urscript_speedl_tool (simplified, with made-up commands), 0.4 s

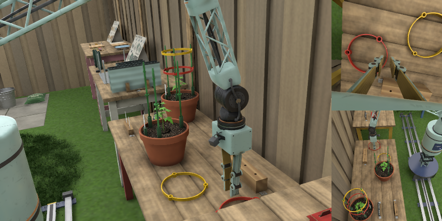R 180 634 882, -1 100 0, -37 0 93, 26. Base. Camera 699, -3 35 94, 100 8 0

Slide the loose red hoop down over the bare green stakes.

speedl(in_tool([0.001, 0.000, 0.087, 0.00, 0.00, 0.00]), a=5)
rq_move(218)
set_base([0.000, 0.000, 0.000])
